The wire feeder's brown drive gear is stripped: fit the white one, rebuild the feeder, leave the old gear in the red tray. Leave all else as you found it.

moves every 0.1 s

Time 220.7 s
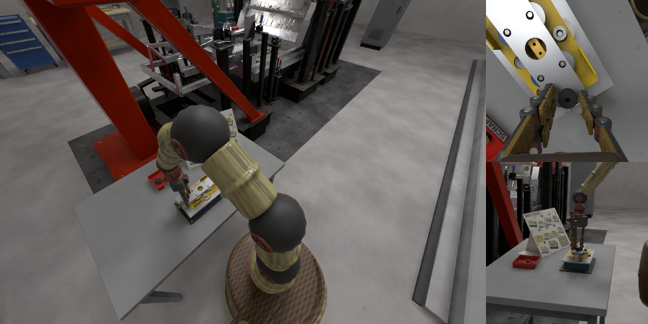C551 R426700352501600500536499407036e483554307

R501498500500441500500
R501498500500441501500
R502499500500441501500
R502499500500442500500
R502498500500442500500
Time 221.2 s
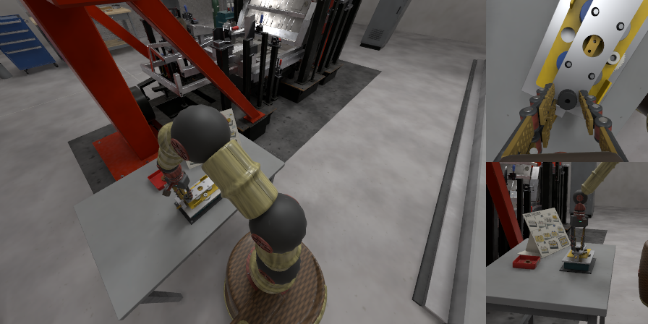C551 R426700352500600500597500474036e483554307

R501498500500441500500
R501498500500441500500
R501498500500441500500
R501498500500442500500
R502499500500442500500
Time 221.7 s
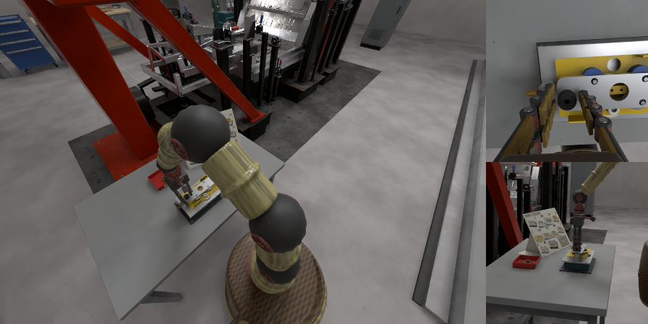C551 R426700352500600500563500578036e483554307

R502499499500441500500
R502499499500441500500
R501498500500441500500
R501498500500441500500
R501498500500442500500
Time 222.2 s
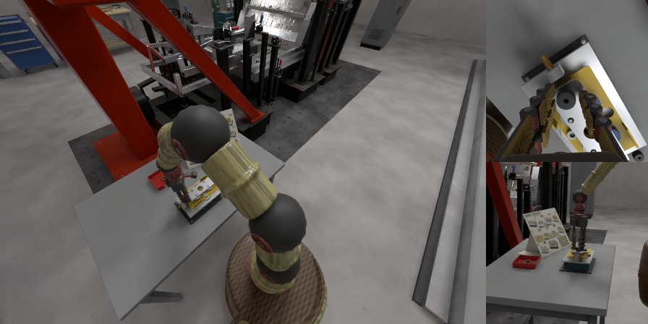C551 R426700352501600500464501593036e483554307

R502499500500442500500
R502499500500441501500
R501498500500441501500
R501498500500441500500
R501498500500442500500
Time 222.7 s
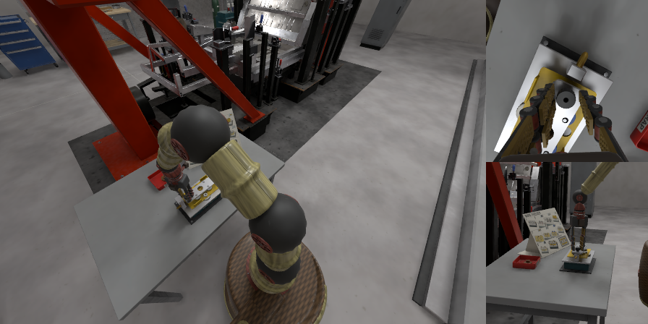C551 R426700352500600500403501525036e483554307

R502499499500442500482
R502498500500441500500
R502498500500445500500
R501498500500465501500
R501499500500486501500
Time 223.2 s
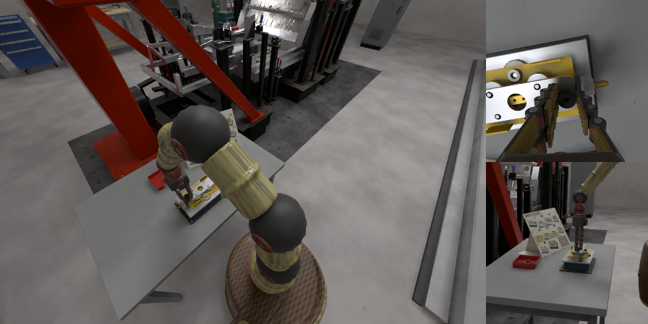C551 R426700352500600500422500437027e483554307

hold
hold
hold
hold
R501498500500523500500
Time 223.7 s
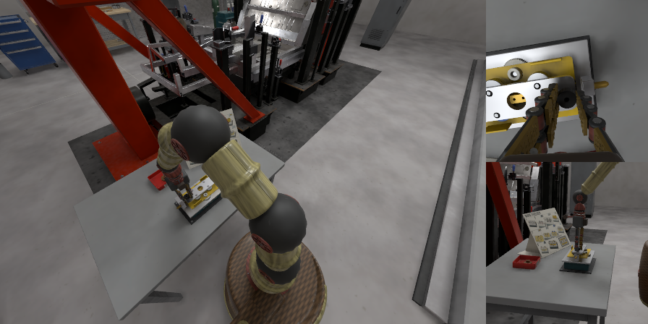C551 R426700352500600500421500438026e483554307

R501498500500547500500
R501498500500558500500
R501498499500559500500
R501498499500559500500
R501498499500559500500
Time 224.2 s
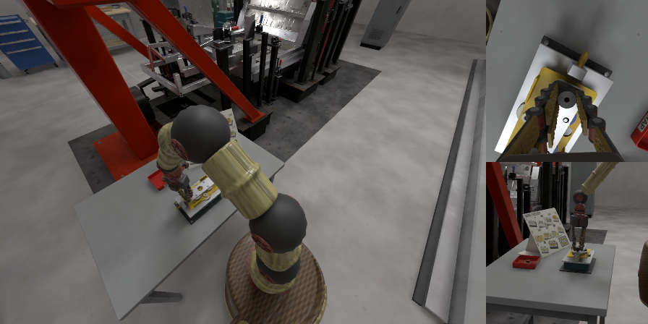C551 R426700352500600500406500535026e483554307

R500498499500558500500
R500498500500558500500
R500498500500559500500
R500498500500559500500
R500498500500559501500
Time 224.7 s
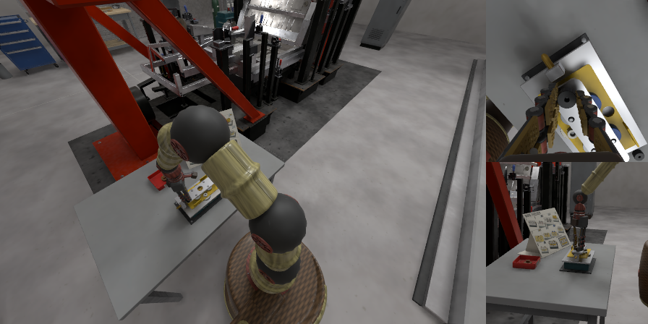C551 R427700352501600500483500599026e482554307

R499498500500559501500
R499498501500559501500
R499498501500558501500
R499498501500559501500
R499498501501559501500
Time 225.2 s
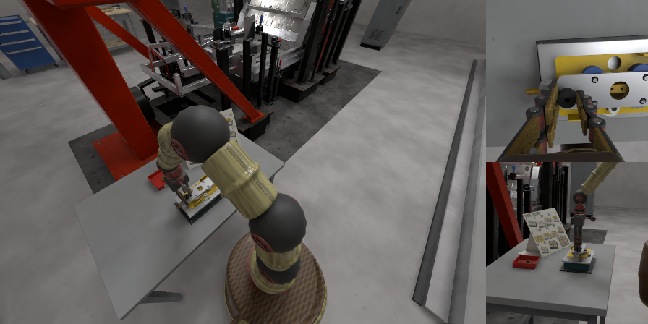C551 R426700352501600499577500563026e482554308

R500498501501559500500
R500498502501559500500
R500498502501559500500
R500498502501558500500
R501498502501558500500
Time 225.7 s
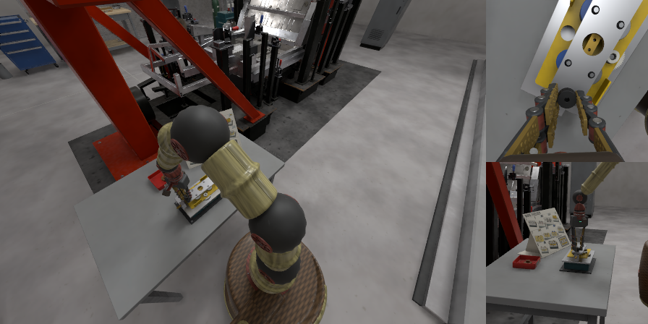C551 R426700352501600499594499465026e482554308

R501498502501559500500
R501498502501559500500
R501498502501559500500
R501498501501559500500
R502498501501559500500
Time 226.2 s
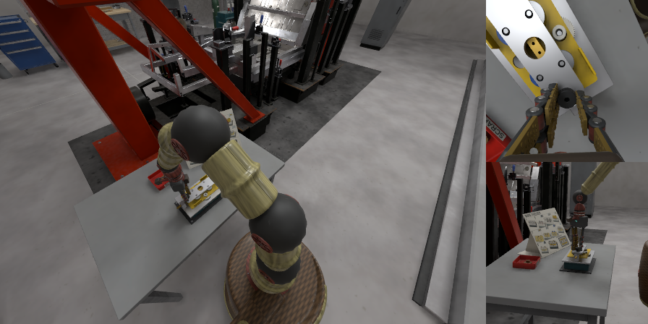C551 R426700352500600499516499401026e483554308

R502498501500558499500
R502498501500555499515
R502498500501536499510
R502498500501514500500
hold
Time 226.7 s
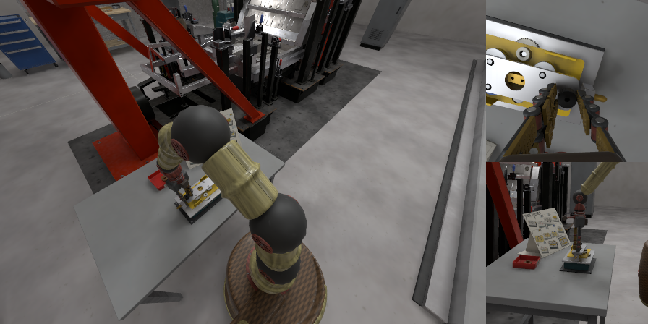C551 R426700352500600500455500411034e483554307

hold
hold
R501498500500496500500
R501498500500477500500
R501499500500456500500
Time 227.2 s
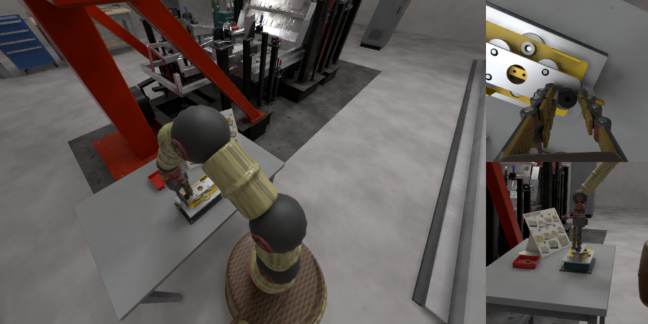C551 R426700352500600500475500403036e483554307

R502499500500444500500
R502498500500441500500
R502498500500441500500
R501498500500441500500
R501499500499441500500
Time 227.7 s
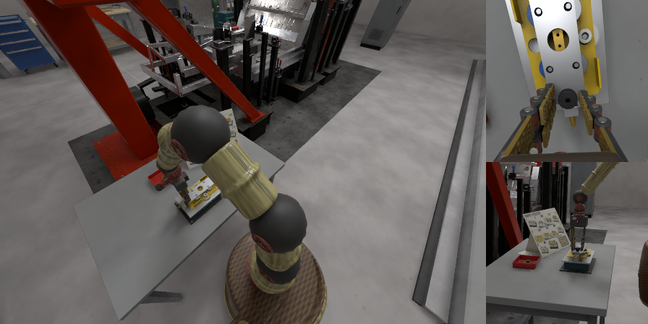C551 R426700352501600500563500423036e483554307

R501498500499441500500
R502499500500442500500
R502498499500442500500
R502498499500441500500
R501498500500441501500
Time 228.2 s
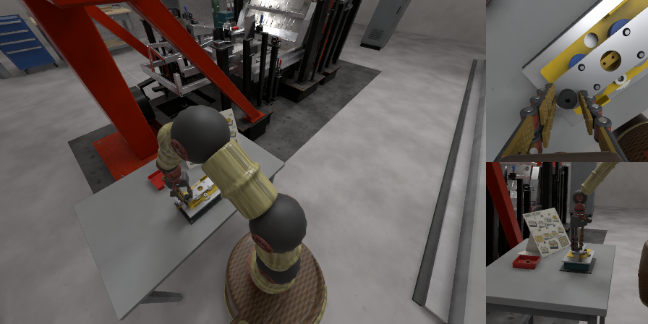C551 R426700352501600500596499527036e483554307

R501499500500441500500
R502499500500442500500
R501498500500442500500
R502498500500441500500
R501498500500441500500
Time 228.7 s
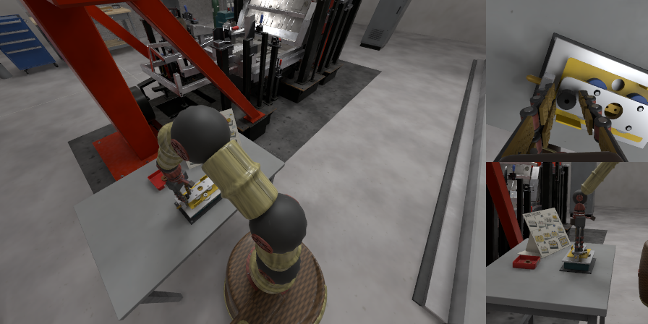C551 R426700352501600500525500597036e483554307

R501499500500441500500
R501499500500442500500
R502498500500442500500
R502498500500441500500
R502498500500441500500
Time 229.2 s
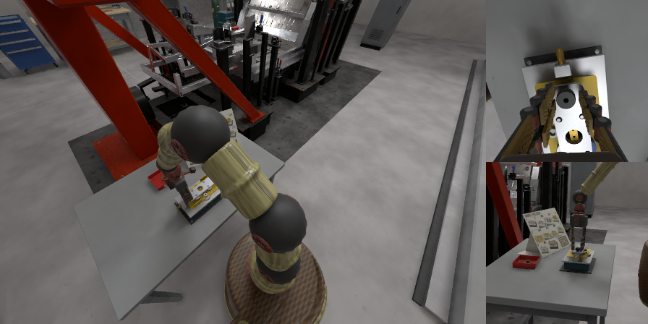C551 R426700352501600500437501577036e483554307

R501499499500441500500
R501499499500442501500
R501498500499442501500
R502498500500441500483
R501498500500441500500
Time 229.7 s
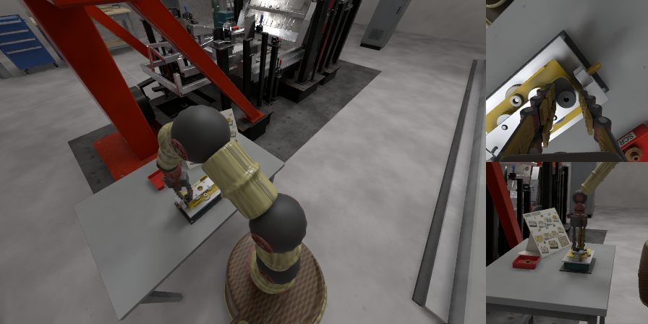C551 R426700352501600500404501474036e483554307

R502499499500445500500
R501498500500465500500
R502498500500486500500
hold
hold
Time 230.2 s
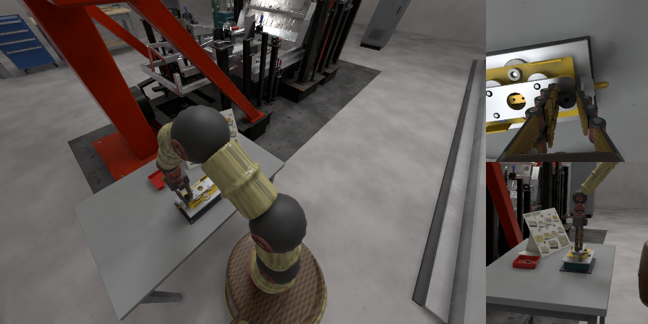C551 R426700352501600500423500436026e483554307

hold
R501498500500500500491
hold
hold
R501498500500523501500
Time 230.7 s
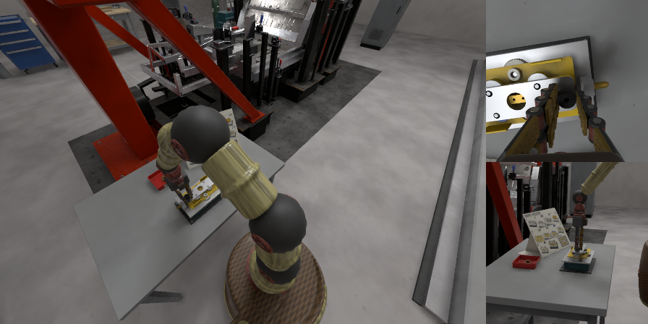C551 R426700352501600500421500438025e483554307

R501498500500547500500
R501498500500558500500
R501498500500559500500
R501498500500559500500
R501498500500559500500
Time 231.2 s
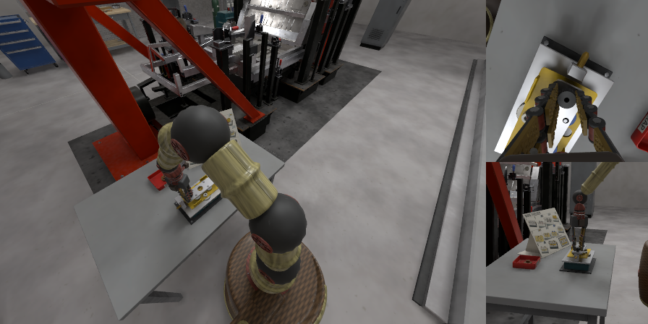C551 R426700352501600499406501535025e483554307

R501498500500559500500
R500498500500559500500
R500498500500558500500
R500498500500558500500
R500498500500559500500
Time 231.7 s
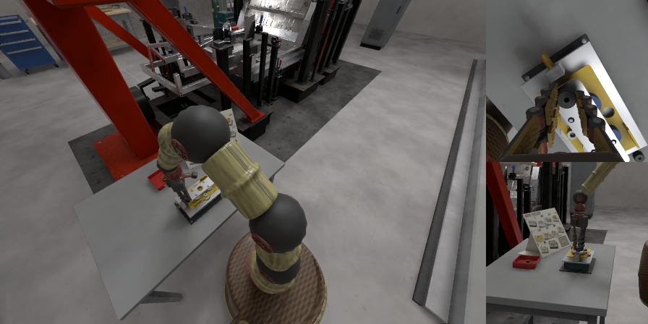C551 R426700352500600499473501596025e482554307

R500498500500559500500
R500498500500559500500
R500498500500559500500
R500498501500559500500
R500498501500559500500
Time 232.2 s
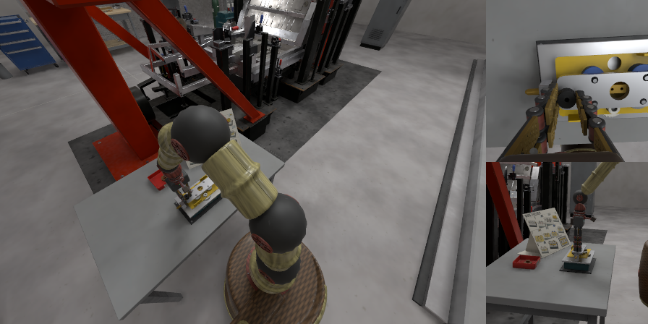C551 R426700352501600499577500563025e483554308

R500498501501558500500
R500498501501558500500
R500498501501559500500
R500498501501559500500
R500498501500559500500
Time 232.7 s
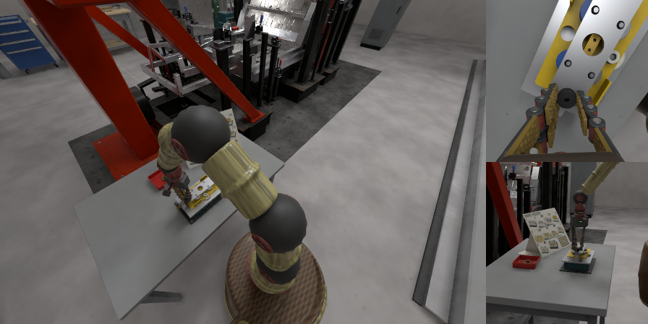C551 R426700352500600499594500465025e483554308

R500498502500559499500
R501498502500559499500
R501498501500558500500
R501498501500558500500
R501498501500559499500
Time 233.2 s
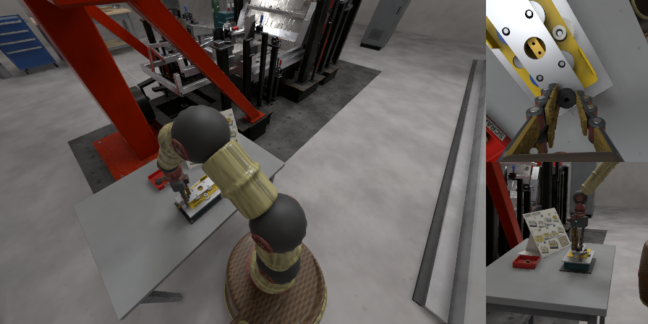C551 R426700352500600499517499401025e483554308

R501498501500559499500
R501498501500555500515
R502498501500536500511
hold
hold
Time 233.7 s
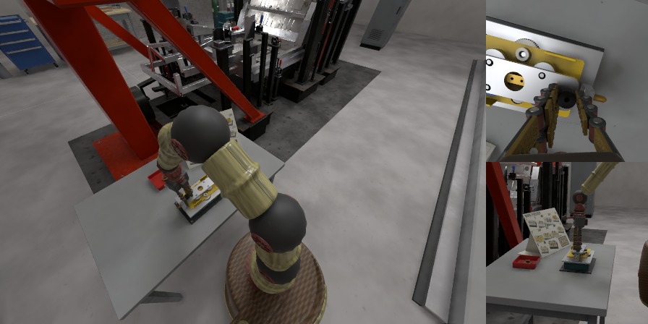C551 R426700352500600499455500411026e483554308

hold
hold
R501498499500496500500
R501499499500477500500
R501499499500456500500
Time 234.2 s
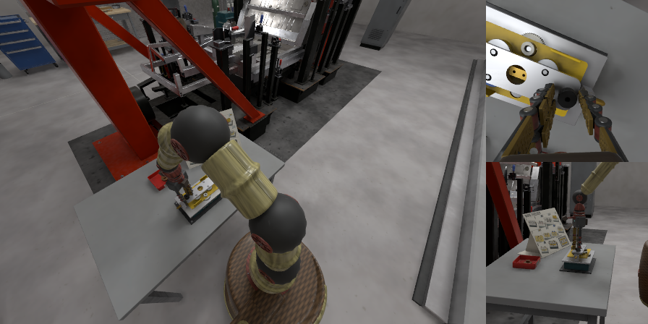C551 R426700352501600499466500406036e483554307

R501499500500444500500
R501498500500441501500
R502498500500441501500
R503498500500441500500
R502498500500441500500
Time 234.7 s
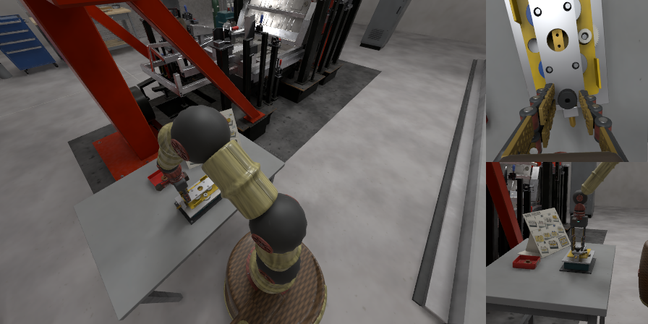C551 R426700352501600500571499430036e483554307

R501498500500441500500
R501499500500442500500
R501499500500442500500
R501498500500441500500
R502498500500441500500
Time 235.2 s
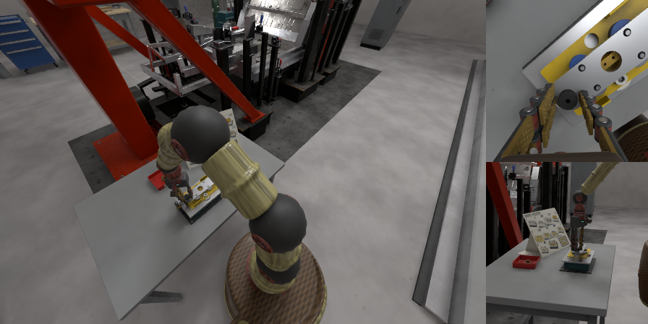C551 R426700352501600500599499516036e483554307

R502498500500441500500
R502499500500442500500
R501498500500442500500
R501498500499441500500
R501498500500441500500
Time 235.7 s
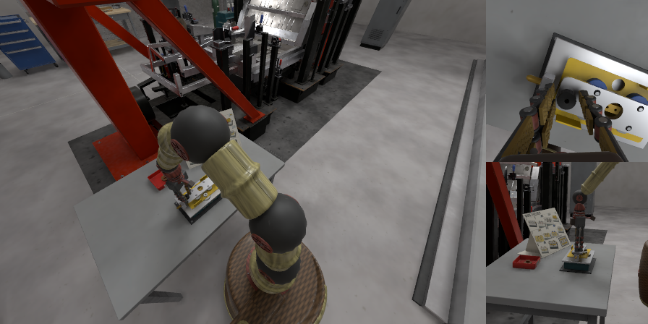C551 R426700352501600500535500594036e483554307

R501499500500441500500
R502499499500442500500
R502498499500442500500
R502498500500441501500
R501498500500441501500
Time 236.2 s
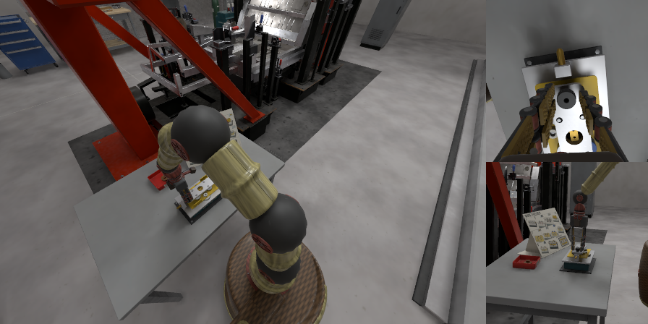C551 R426700352501600500437501577036e483554307

R501499500500441500500
R501499500500441500500
R501498500500442500500
R502498500500442500482
R502498500500441500500
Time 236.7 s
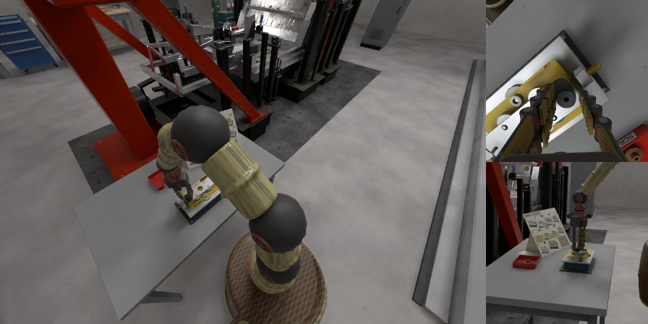C551 R426700352501600500403501474036e483554307

R502499499500445500500
R501498500500465501500
R501498500500486501500
hold
hold
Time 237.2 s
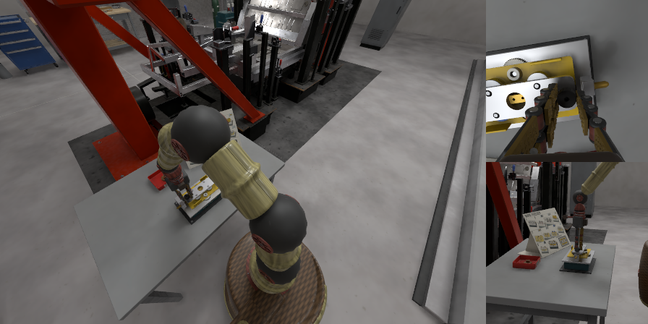C551 R426700352500600500423500436026e483554307

hold
hold
R502498500500523500500
R502498500500547500500
R502498500500558500500
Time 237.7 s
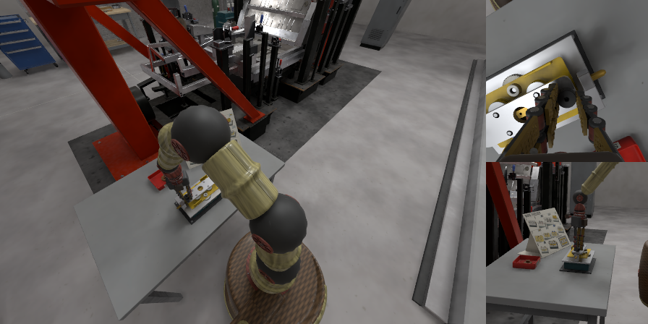C551 R426700352500600500404500474025e483554307

R501498499500558500500
R501498499500559500500
R501498499499559500500
R501498499499559500500
R500498499500559500500
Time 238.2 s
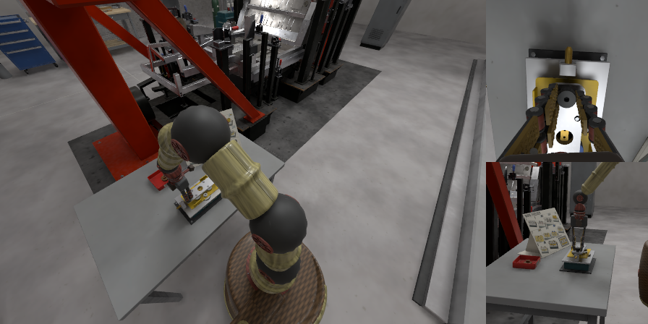C551 R427700352500600500422500562025e483554307

R500498499500559500500
R500498500500558500500
R500498500500558501500
R499498500500559501500
R499498500500559501500
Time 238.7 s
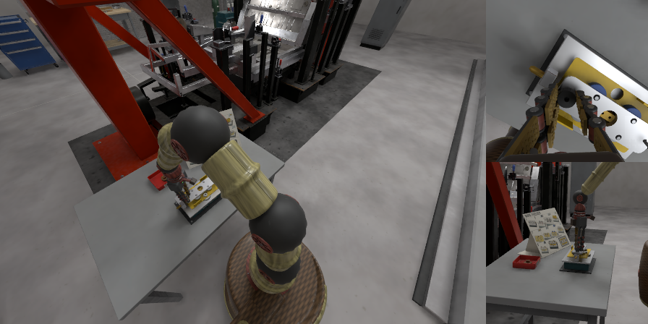C551 R427700352501600500515500599025e482554307

R499498501500559501500
R499498501500559501500
R499498501500559501500
R499498501500559500500
R499498502501559500500
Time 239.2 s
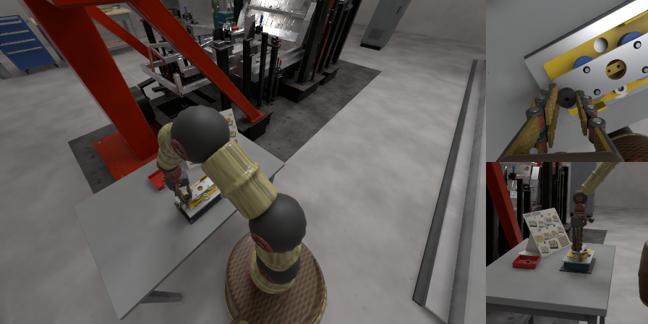C551 R426700352501600499596499527025e482554308

R500498502501559500500
R500498502501558500500
R500498502501558500500
R500498502501559500500
R501498502501559500500
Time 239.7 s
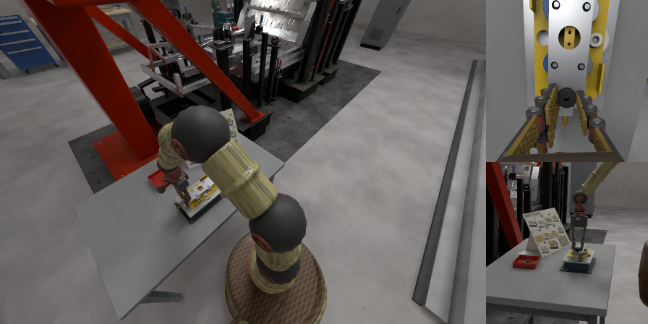C551 R426700352500600499571499430025e483554308

R501498502501559499500
R501498502501558499500
R502498502500558499500
R502498501500559500500
R502498501500555500515
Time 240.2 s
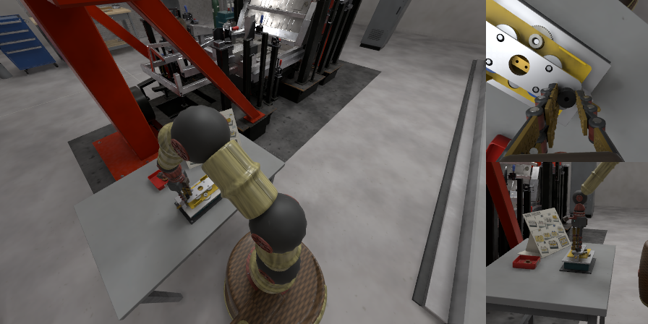C551 R426700352500600499475499403025e483554308

R502498501500536500510
hold
hold
hold
hold
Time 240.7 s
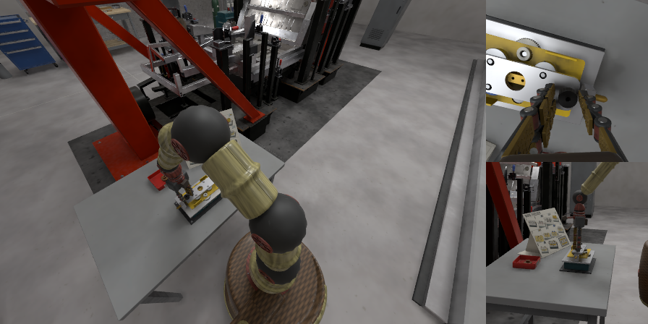C551 R426700352500600499455499411036e483554307

R501499499500496500500
R501499499500477500500
R502498500500456500500
R502498500500444500500
R502498500500441500500
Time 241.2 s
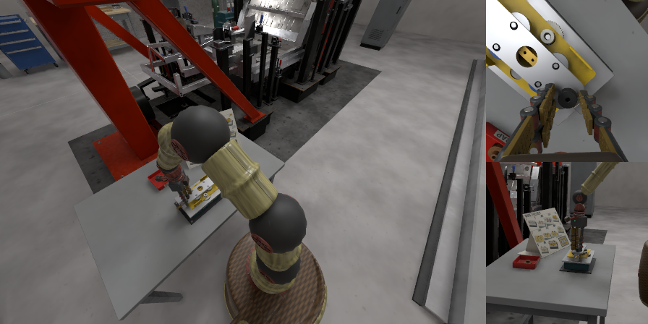C551 R426700352501600499516499401036e483554307

R501499500500441500500
R501499500500441501500
R501498500500441501500
R502498500500442500500
R502498500500442500500
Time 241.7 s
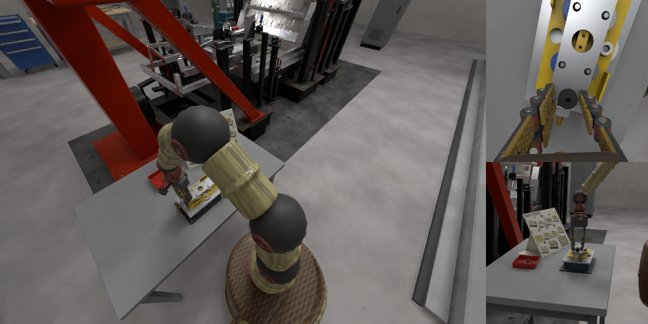C551 R426700352501600500593499464036e483554307

R501499500500441500500
R501498500500441500500
R501498500500441500500
R502498500500442500500
R502499500500442500500
